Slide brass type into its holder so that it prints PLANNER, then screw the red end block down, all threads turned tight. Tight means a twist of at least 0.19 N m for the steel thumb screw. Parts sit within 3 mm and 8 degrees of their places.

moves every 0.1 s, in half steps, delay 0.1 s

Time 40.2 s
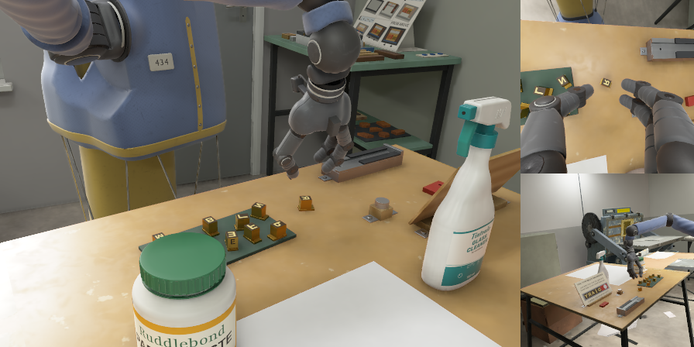C525 R526588451496591542589484542045t500465677i515533678m485533678e421493401

Rt500502500i500499500m500498500
R499496504500496498500t500506500i500495500m500494500
R499496504499488494500
R499498506493470485500t500505500i500495500m500495500
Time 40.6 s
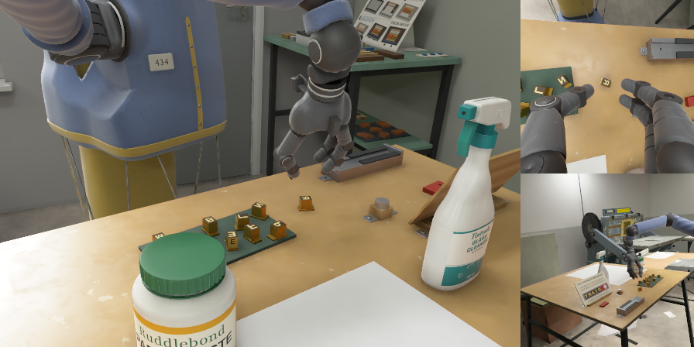C525 R526588451496591542589484543042t500467677i515532678m485531678e421493401

R500498508484448471500t500504499i500497499m500497499e494470509
R498496513473428458500t500510497i500493498m500493498e480456512
R497494515462416450500t500501500i500499500m500499500e467454510
R497496515449410449500e468454512
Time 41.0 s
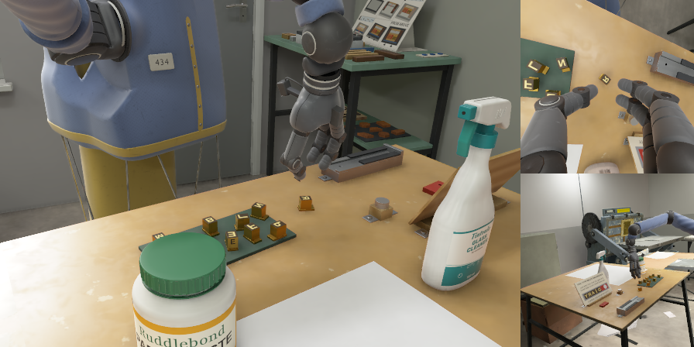C525 R527588452501595531563476574029t500474676i515526677m485525678e419486403

R497498515442408452500e472454516
R497498515440406463500e487456519
R499498515440406477500t500499500m500501500e504460522
R500498512446408492500e521464524
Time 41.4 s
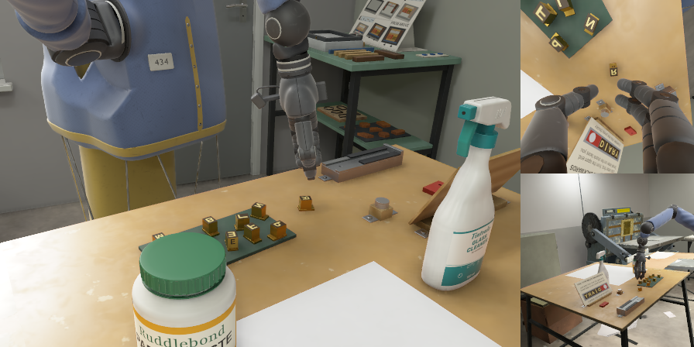C525 R527588454523597498495503600030t500473677i515526678m485525678e415476407

R500498512453408507500e532466526
R502498510463410519500e536470526
R502498510473410530500e538474525
R504498509485414536500e538478525
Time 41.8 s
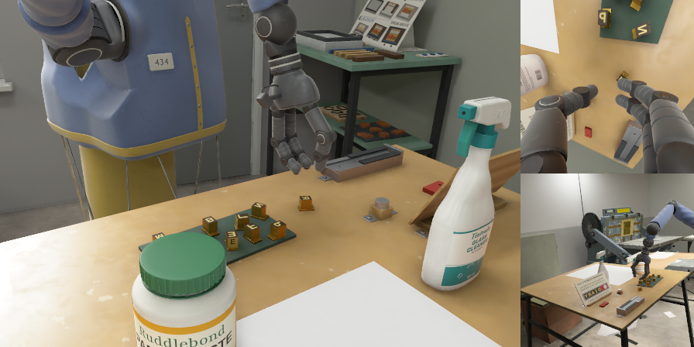C525 R527587455527595483433531567031t500473677i515526678m485526678e421468413

R504496507491416536500e540480525
R504500507495418536500e546484528
R504514507496416533500e552490526
R504532509496414531500e560498527
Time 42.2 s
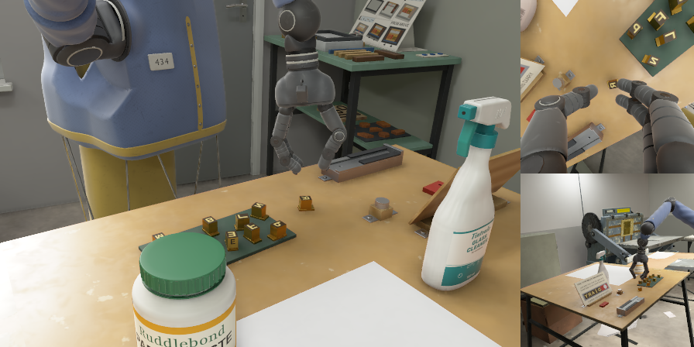C525 R527588457510599487401512511031t500473677i515526678m485526678e430462419

R504548509494426522500e557510519
R502560508494444513500e549520509
R499548504497468505500
R498528502498488500500
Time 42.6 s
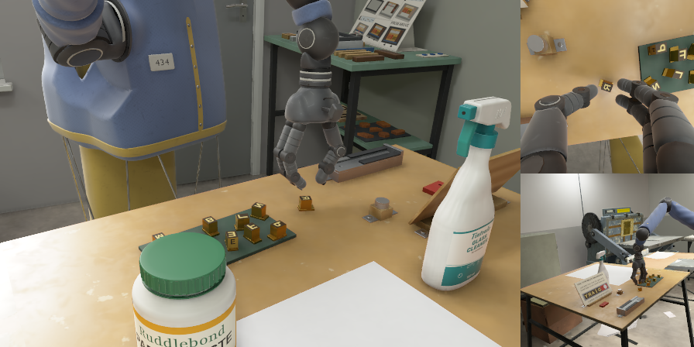C525 R528598458499599487409494458031t500473677i515526678m485526678e443463424

R499510504
hold
R501498504500500500500
hold
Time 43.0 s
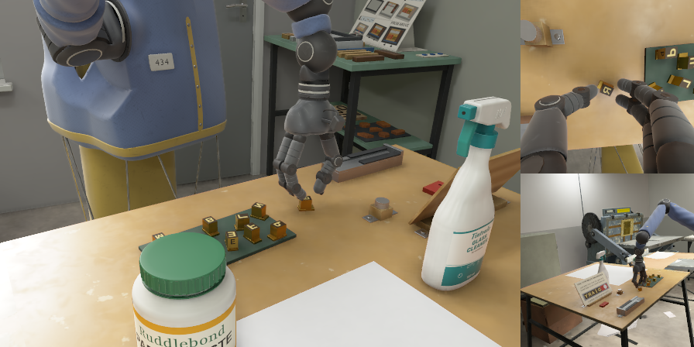C525 R527602458500599486412493453031t500473677i515526678m485526678e444465423

hold
R500498500
R500502500
R502508500
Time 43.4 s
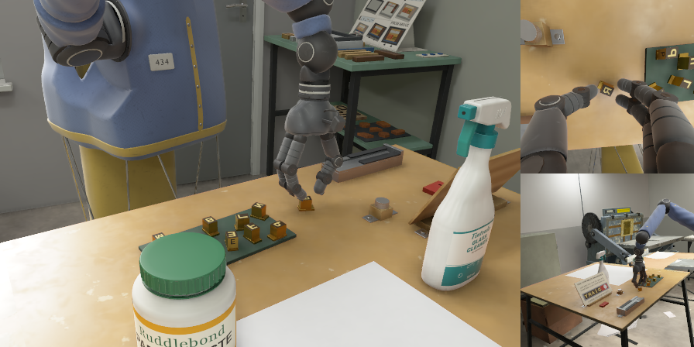C525 R528602458499599486412493453031t500473677i515526678m485526678e444465423

R502514500
R502518500
R500518502
R498514502
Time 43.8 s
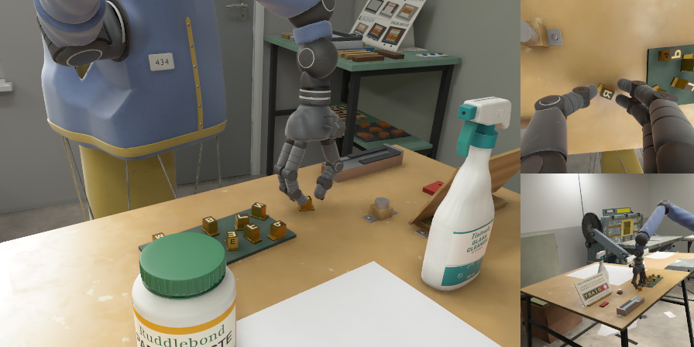C525 R528605457499599486412493453031t500473677i515526678m485526678e446467422

R498508502
hold
hold
hold
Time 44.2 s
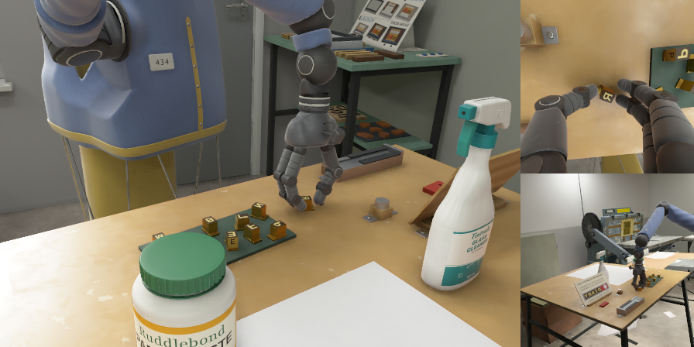C525 R528608457499599486412493453031t500473677i515526678m485526678e446469422

Rt500505500i500495500m500495500
hold
Rt500505500m500495500
Rt500505500i500495500m500495500
Rt500506498i500496499m500495499
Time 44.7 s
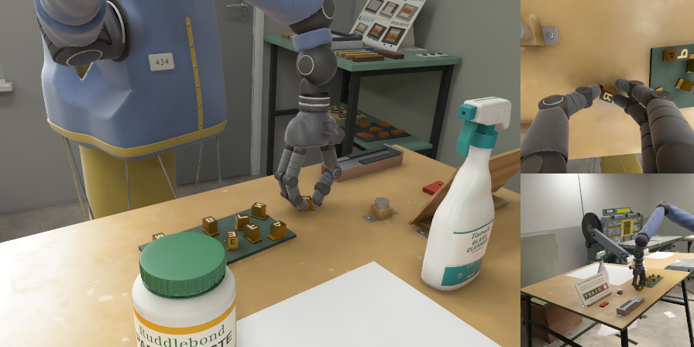C525 R528608457500599486412493453021t500478677i515521678m485521678e446469422

Rt500515494i500489496m500488496
R500494502t500513495i500491497
R500486502t500510496
R501470506t500508498m500488496
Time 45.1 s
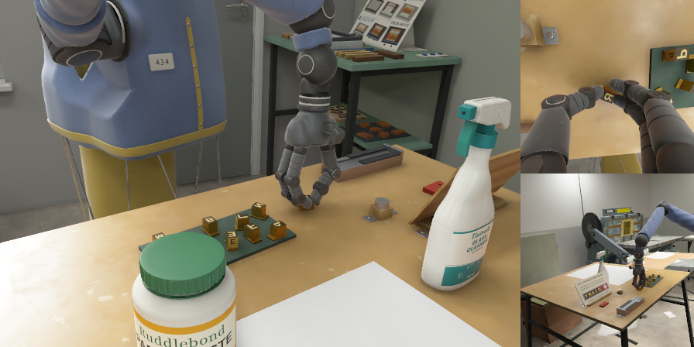C525 R528607457499599486412493453010t500483675i515512675m485520678e446469422

R502446512498504500500t500506498i500500501m500490497e489470514
R512434528500516498500t500505499i500502501m500491497e498466523
R530440557498536492500t500503499i500503501m500493498e520474529
R545460583500552488500t500501499i500504501m500494498e547490534
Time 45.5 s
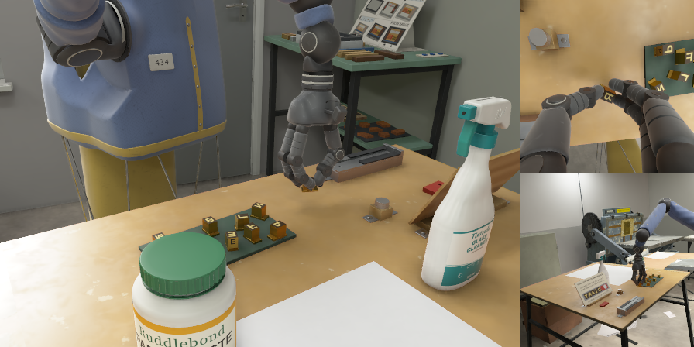C525 R530596461500599486408495461011t500483676i515512676m485521678e445463425

R556482601501564485500t500501500i500504502m500495499e569504539
R560496610501572485500t500499500i500504501m500496499
R564506618498576492500t500502499i500502500m500494498
R564510618498578498500t500502499i500501500m500496498e619526579
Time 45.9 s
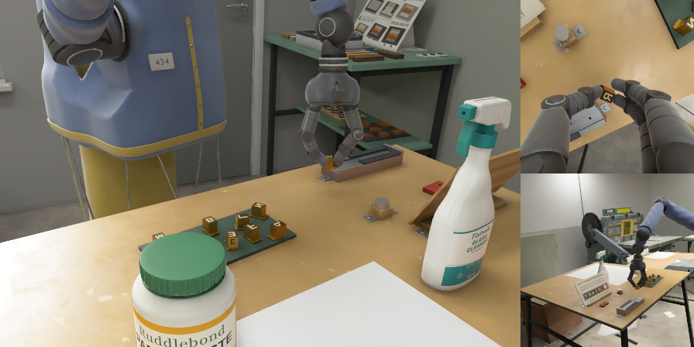C525 R542593482503599485400504508015t500480676i515516677m485520678e459462434

R561522612498574500500t500504499m500495498e616532583
R549524594496562501500t500506498i500498500m500493498e591518582
R530516559498538498500t500508498i500496499m500492498e553500563
R514504530500518498500t500507498e521490537
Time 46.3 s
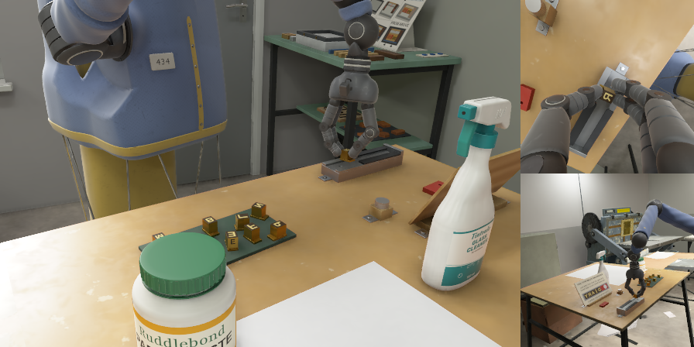C525 R555598503494598483416505555014t500481676i515516677m485520678e483467452

R502498510500506498500t500505499i500499500m500493498
Rt500502499i500501500m500493498
R500498500t500501499i500503501m500495498
R500498502502500500500
